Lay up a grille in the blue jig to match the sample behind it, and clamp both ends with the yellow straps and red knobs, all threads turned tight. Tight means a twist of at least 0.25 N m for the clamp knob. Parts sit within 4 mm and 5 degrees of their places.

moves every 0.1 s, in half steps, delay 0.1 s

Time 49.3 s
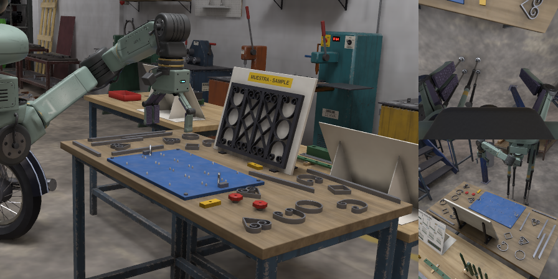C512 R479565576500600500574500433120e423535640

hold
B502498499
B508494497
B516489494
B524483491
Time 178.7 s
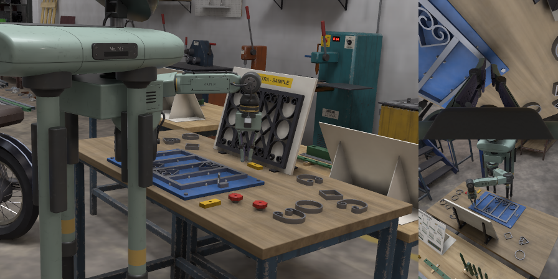C512 R543607678500600500600500492010e453554684

R617500445500484500500e619488490
R617500447500484500500e619494482
R617500447500482498500e617496474
R617502447502482498500
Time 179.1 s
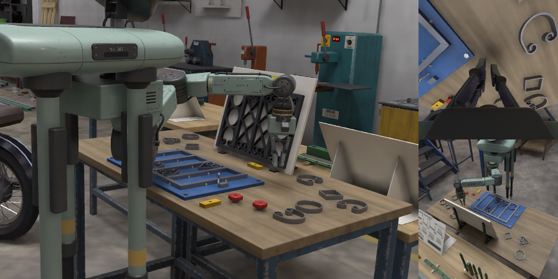C512 R568607666499600499600501505010e480552680

R617500447502484498500
R617502447502486498500e613508448
R616506450502486498500e609508439
R610512451502486498500e604514432
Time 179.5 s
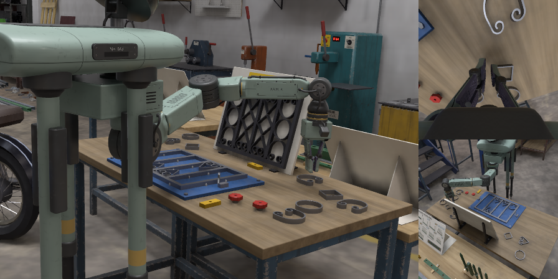C512 R594607654499600500599501517010e505554668

R586524462502490498500e580520443
R560532474502494498500e552522460
R530530489500496498500
R512524497500496498500
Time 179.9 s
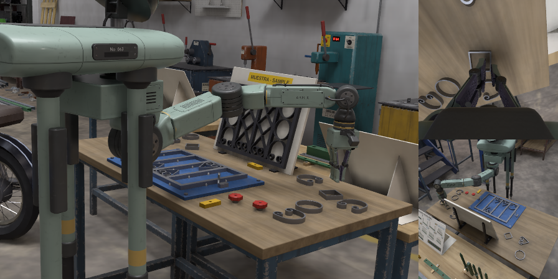C512 R608613647499600500597501522010e519558658

R503514503
hold
hold
hold
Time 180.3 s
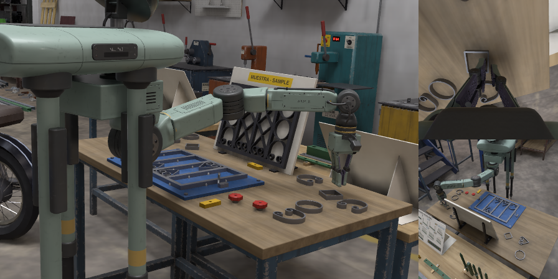C512 R608614647500600500597500523010e518559659

hold
R500510500500500500504
R500520498
R500528498
R500530500
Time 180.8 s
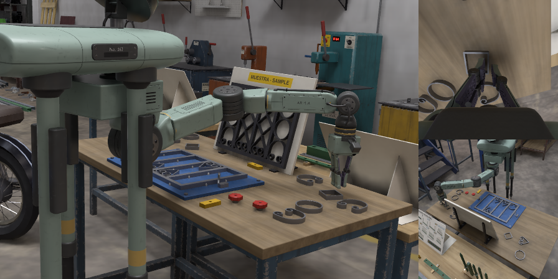C512 R608617647500600500597500523014e518561659

R498528500
R498524500
R500514500
R502506500
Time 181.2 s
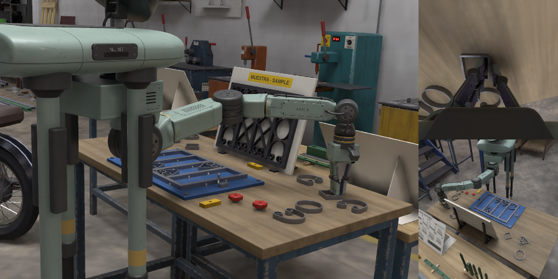C512 R608623647500600500597500524014e518564660

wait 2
R500500500
hold
R500500500500502500486
hold
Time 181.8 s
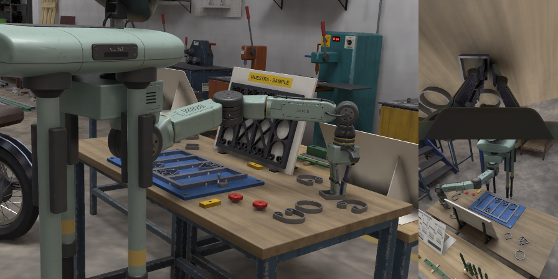C512 R608623647500600500597500523014e518564660

hold
hold
hold
hold
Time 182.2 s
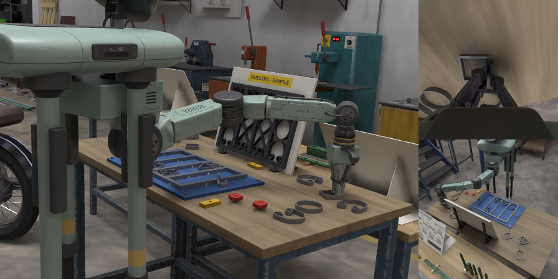C512 R608623647500600500597500523003e518564660

hold
hold
R500482500e496486499
R498460500e495474497
R485440505500504500500e486466503
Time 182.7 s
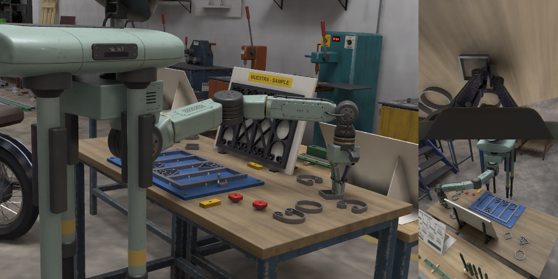C512 R608621647500600500597500523003e518561660

R470432511500506500500
R437440522498506498500
R408460531498508498500
R388480539496510501500e392476565
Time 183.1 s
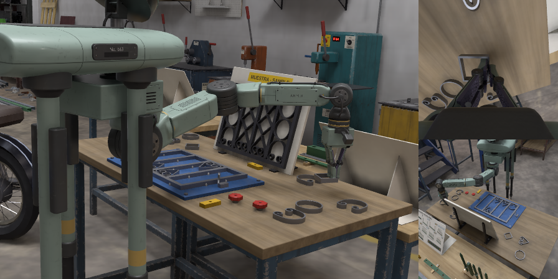C512 R598608651502600500598498519003e505555668

R380494541496510501500
R378500541496510501500
R377500544496512501500e379504545
R379500543496512501500e376502534
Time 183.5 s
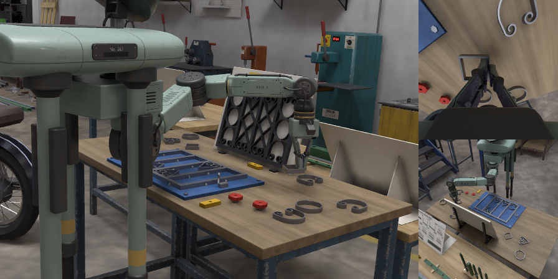C512 R572606660503600498599497511003e479553680

R378502541496512501500e376506523
R376502542498512500500e372512516
R378500541498512500500e372514506
R378500541496512501500e374520497
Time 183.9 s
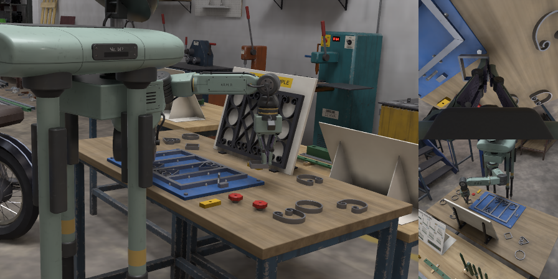C512 R546606669505600497600496502003e450555684

R378500541496512501500e376520487
R378502541496510499500e376522476
R378502541498510498500
R379506543498510500500
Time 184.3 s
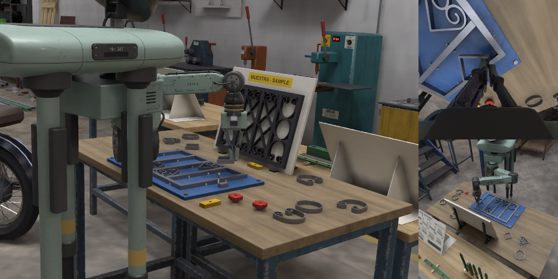C512 R519606678506600494600494494003e423560679

R388512539498510500500
R412526530498508500500e422532464
R441536521498506500500e447524473
R472534510e475518487
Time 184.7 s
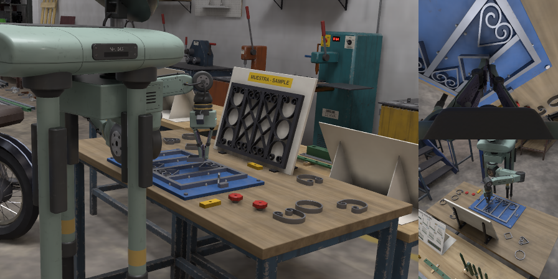C512 R498610686507600493599493487003e406567672

R491524504
R498512500
hold
hold
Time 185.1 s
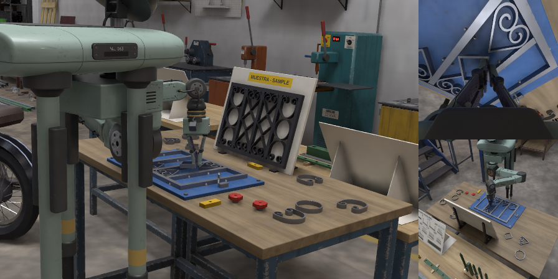C512 R496614687506600492599493487003e405569672

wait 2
R500500500
R500502500500500502500
R500506500
R500506500500500502500
R498508502
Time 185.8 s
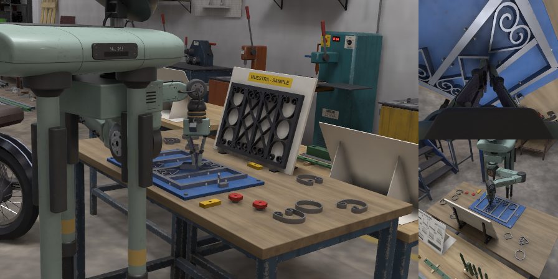C512 R496615687505600492599494487003e405569672

R498508502
R498508502
R498510500502500502500
R500510498505500505500
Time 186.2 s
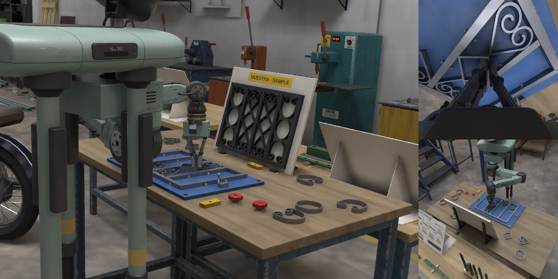C512 R495618687504600493599495486003e405570672

R502510498508500507500
R502510500510500506500
R502508500507500505500
R502508498505500505500
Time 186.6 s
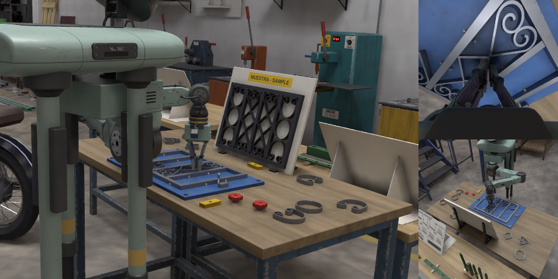C512 R496620687500600499599500486003e407568673

hold
hold
hold
R500500500
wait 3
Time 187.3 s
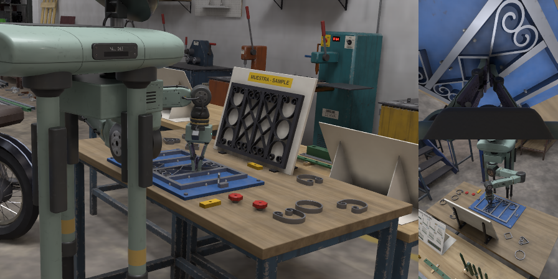C512 R496620687499600500599501486003e407568673

R500500500500500500510
R500500500500500500504
hold
hold
hold
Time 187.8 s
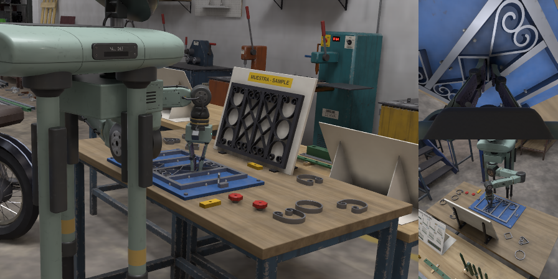C512 R496620687499600500599501486010e407568673

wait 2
R500482500
R502462498
R509450486500504500500
R522448470500508500500
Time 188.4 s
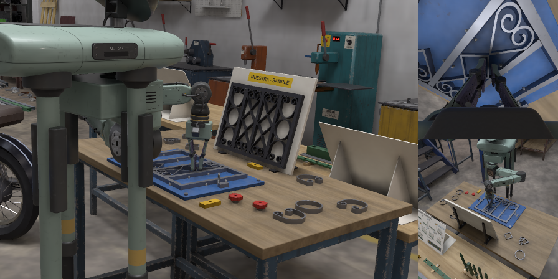C512 R496615686499600500599501486010e408565673

R545460443500514500500e538470516
R563474416500518500500e557470524
R574488400498520500500e574474531
R575498397498520498500e587478530
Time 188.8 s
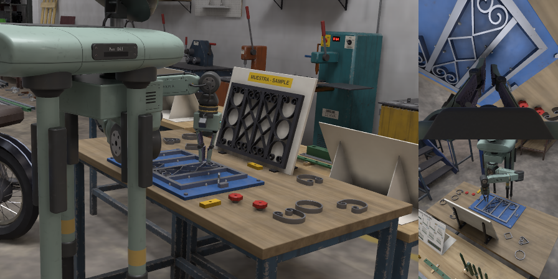C512 R507607672499600501597501475010e421558678

R577502397498522498500e597482530
R579500394498524498500e610480525
R579500394500524498500e618476517
R577502395500524498500
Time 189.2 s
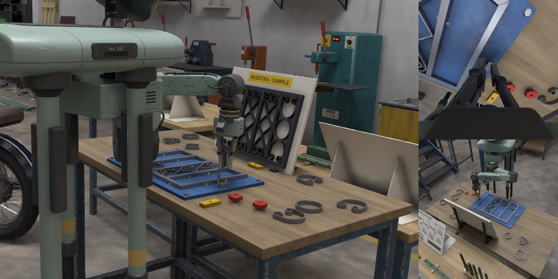C512 R523607649499600500591501459010e444553683

R579502394498524498500
R579500394498524498500
R579500394498524498500e632482477
R579500394500524498500e631482465
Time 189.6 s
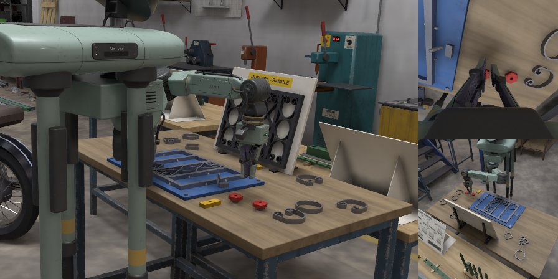C512 R540607626499600500582501443010e473549681

R577500397500522498500e625488456
R579502396498522498500e623494446
R581506396498522498500e620500439
R576510401500520498500e607504435
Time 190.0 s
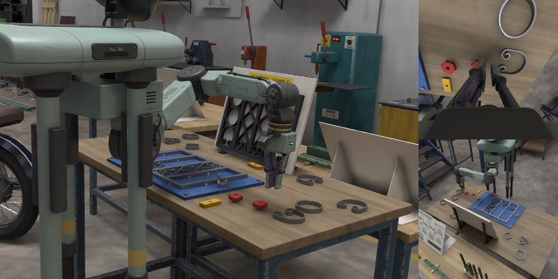C512 R557607603499600500571501430010e500547669

R558522421500516498500
R541532446499510496500
R523530474499506496500
R510522492500504498500
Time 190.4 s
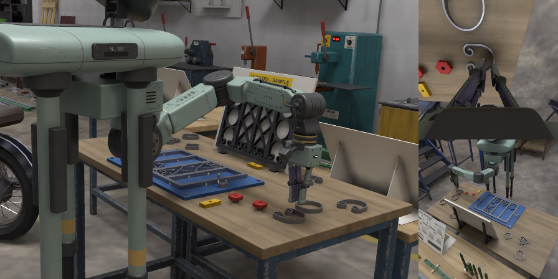C512 R568612588500600500564500423010e514550660

R502512500
hold
hold
hold
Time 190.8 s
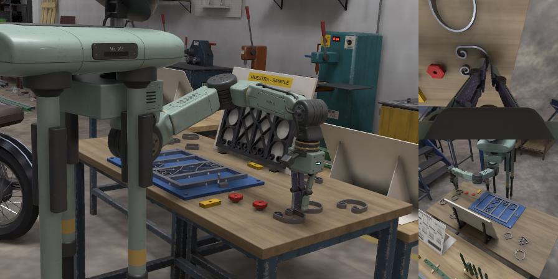C512 R568614587500600500563500422010e514551660

hold
hold
R500502500
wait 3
R500510502500500500512
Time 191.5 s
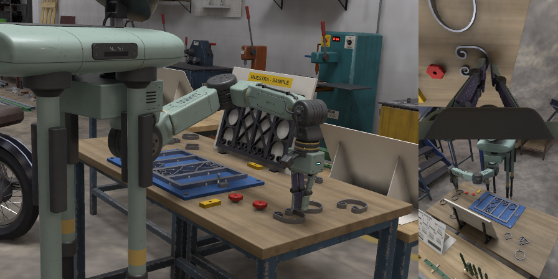C512 R568614587500600500563500422010e514551660

R500520502500498500500
R500528500
R500532500e502510502
R500530500e502508502
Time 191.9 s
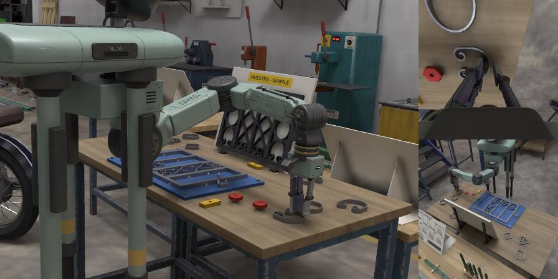C512 R568619587500600500564500423022e515554660

R500522500e502508502
R500514498e500506502
R500508500
hold
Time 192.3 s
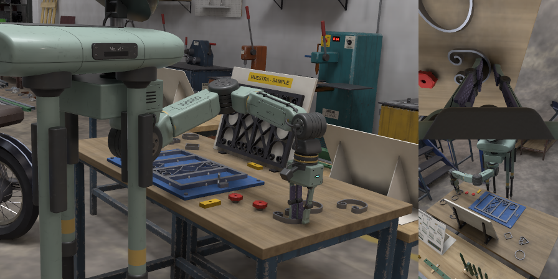C512 R568623587500600500564500423022e515555660

hold
hold
R500500500500500500478
hold
hold
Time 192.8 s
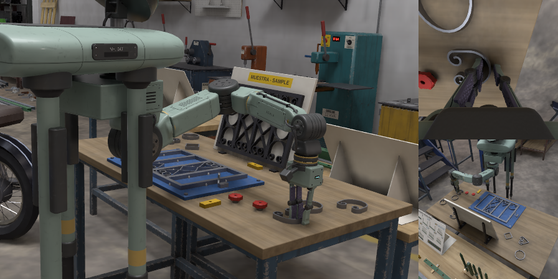C512 R568624587500600500564500423018e515555660

hold
hold
hold
hold
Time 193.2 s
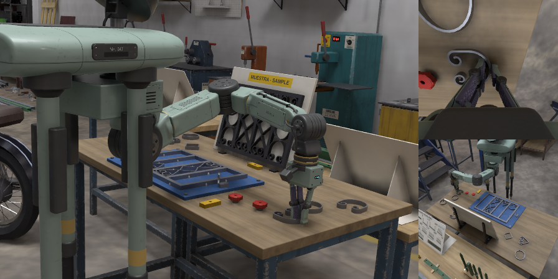C512 R568624587500600500564500423011e515555660

hold
R500482500
R498460502500502500500
R492440512500512500500
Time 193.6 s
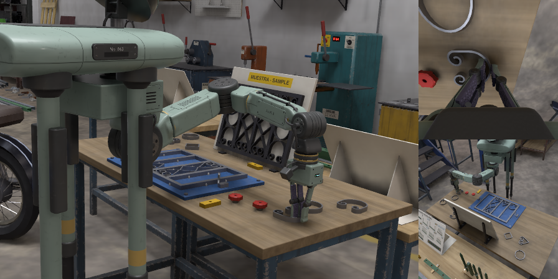C512 R568619588500600500563500422010e514553660

R483432526498524500500e467476520
R465440555498536498500e442484542
R448458581498542498500e419502559
R436480598498548498500e403522569
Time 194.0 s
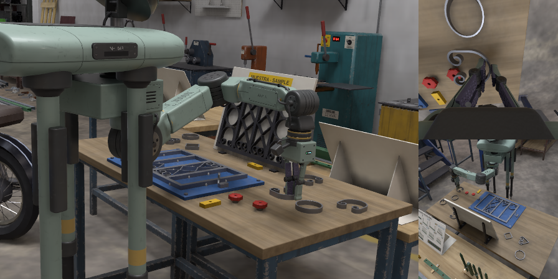C512 R561607599502600498543498410010e502551669

R431494605500552500500e394532567
R430500610500556500500e388542560
R430500610500558498500e384550550
R430500610500558498500e380552541
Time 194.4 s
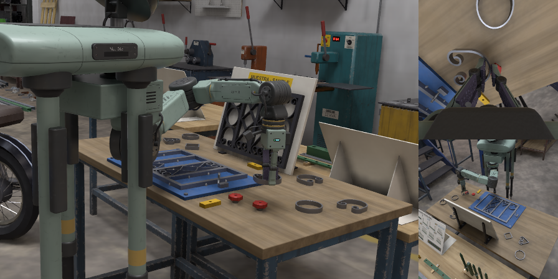C512 R547606622503600496503496400010e477560683

R430502608500558498500e379542527
R430502608500558498500e370522515
R430500608501556496500e369498499
R432500607501554496500e377502490
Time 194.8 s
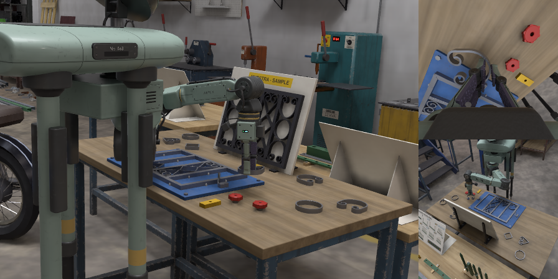C512 R532606646504600494461496408010e449566686

R430500610501554496500e385506482
R432506607501552496500e401506477
R436514600502546498500e410502475
R449526577502536498500e431496476
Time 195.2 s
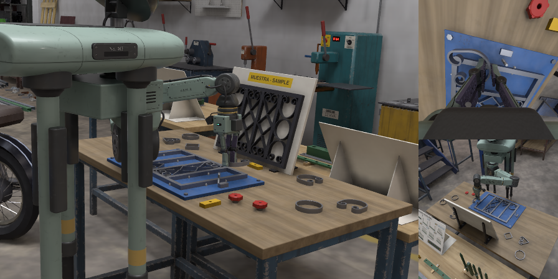C512 R517608669505600492429498430010e426568682

R470534548502524498500e460510486
R485532524504516499500e478518495
R495524507502508500500e496512499
R500512502
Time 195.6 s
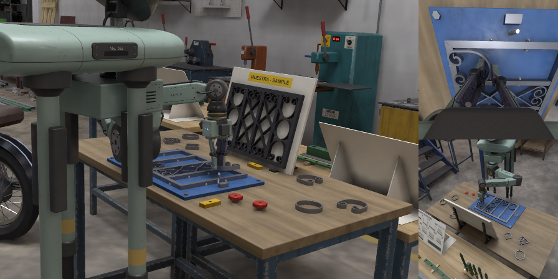C512 R512615676505600492420500440010e420570680

hold
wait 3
R500502500
R500504500
R500506500498500498500
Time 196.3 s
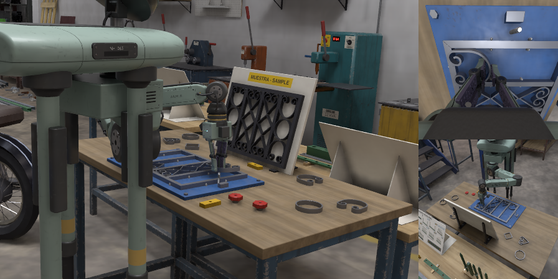C512 R513615676505600492420499440010e420571680

R500506500
R500506500500500500500
R498508502
R498508502
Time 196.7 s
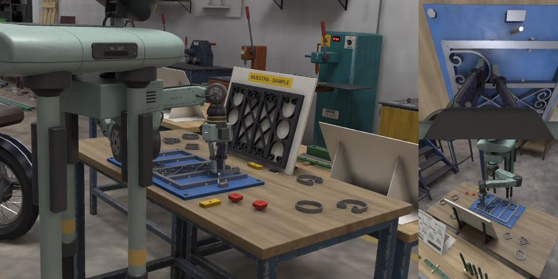C512 R513617676505599492420499440010e420572680

R498508502502500502500
R500508500507500505500
R502510498510500506500
R502510498510500506500
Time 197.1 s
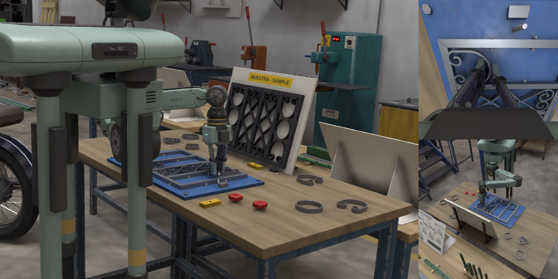C512 R512619676503600495420499440010e421571681

R502508498507500505500
R502504498505500503500
hold
R500502500
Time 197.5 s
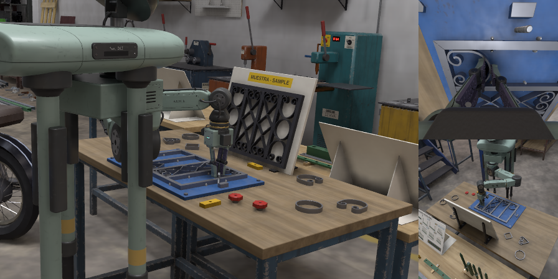C512 R513620676500600500420500440010e423570681

hold
hold
R500502500498500500510
hold
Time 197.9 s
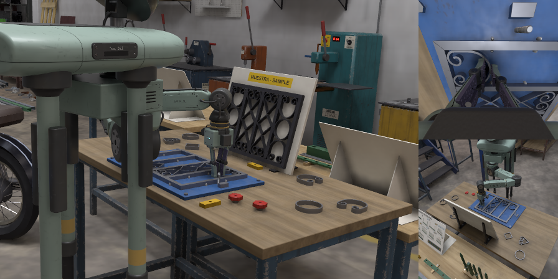C512 R513621676500600499420500440012e423570681

hold
hold
hold
hold
R500484500
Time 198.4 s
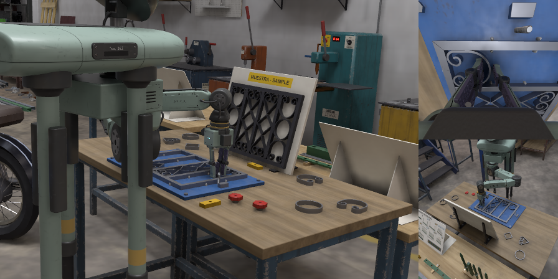C512 R513621676500600499420499440020e423570681

R502464500
R513448495e519468502
R530446487e536462506
R560456474500498500500e567464514
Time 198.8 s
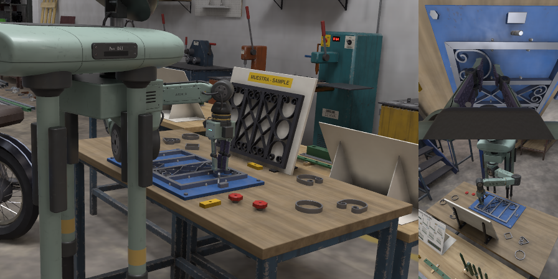C512 R516611674500600499420499440021e427564682

R590470462500496500500e597468520
R608484453500496500500e616472517
R610496451500496500500e619480510
R614500450500496500500e624486503
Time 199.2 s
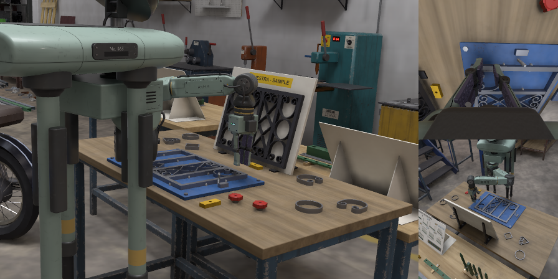C512 R537607665499600499422499437021e450558685

R616502452e623486493
R614502452502496498500e619490484
R614500450502494498500e618492476
R614500450e618496468
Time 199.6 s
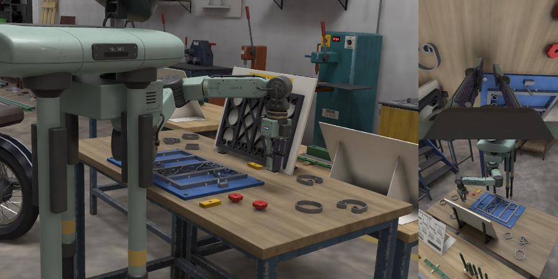C512 R563607654499600499424498435021e478556682

R614502452502496498500e612500461
R618502451502496498500e612502451
R614502452502496498500e608504443
R616500452502496498500e604508434
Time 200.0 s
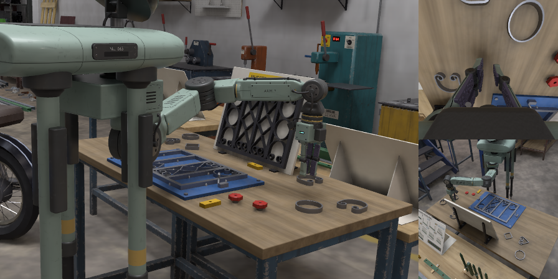C512 R588607643499600499426498433021e503556670

R614502452502496498500e600510424
R614506452502496498500e597514413
R611512455e593516403
R587526466502498498500e570516417
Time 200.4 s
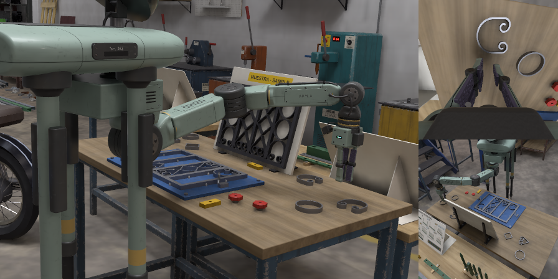C512 R612608632498600499428498431021e525559651

R558534477e543520443
R531532491501498496500
R512524499
R503514503
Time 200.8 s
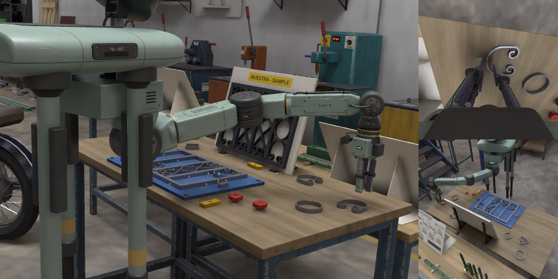C512 R620614628500600500429499430021e531562643

hold
hold
hold
hold
R500510500500500500495
